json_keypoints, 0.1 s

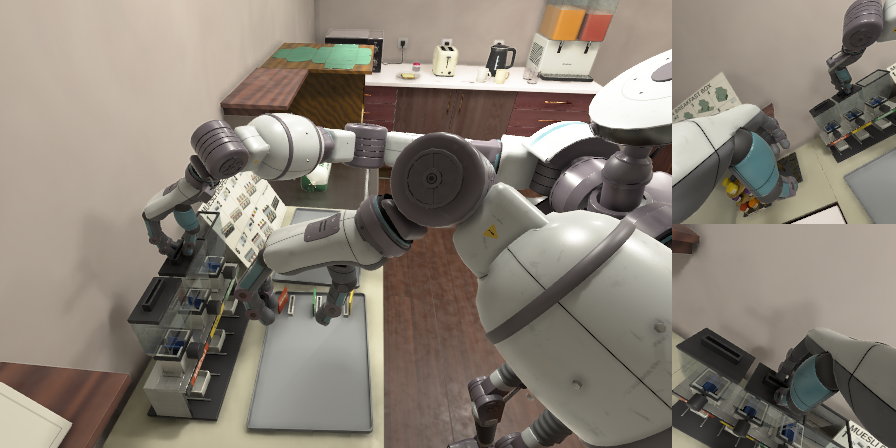R 944 -158 341, 2 1 -100, 98 -20 2, 9, tips 21 43 153, 33 72 154, 9 72 154. L 716 187 491, 16 -3 -99, -97 20 -16, 50, tips 21 -23 153, 34 -93 154, 9 -93 154. Base. Camera 727 517 867, -15 -79 -59, -98 18 1
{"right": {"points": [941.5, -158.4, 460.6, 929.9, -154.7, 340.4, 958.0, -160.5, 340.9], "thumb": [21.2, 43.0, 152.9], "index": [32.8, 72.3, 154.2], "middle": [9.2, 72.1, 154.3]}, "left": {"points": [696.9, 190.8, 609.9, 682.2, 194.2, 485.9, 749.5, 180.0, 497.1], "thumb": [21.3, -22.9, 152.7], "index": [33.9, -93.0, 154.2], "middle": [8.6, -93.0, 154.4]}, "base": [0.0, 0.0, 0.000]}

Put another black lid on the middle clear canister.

{"right": {"points": [941.2, -158.5, 461.4, 934.1, -155.7, 341.2, 953.7, -159.7, 341.6], "thumb": [21.9, 59.1, 147.8], "index": [31.9, 63.9, 151.3], "middle": [8.2, 64.3, 151.0]}, "left": {"points": [697.0, 190.8, 609.8, 682.3, 194.2, 485.7, 749.6, 180.0, 496.9], "thumb": [21.4, -23.0, 152.7]}}
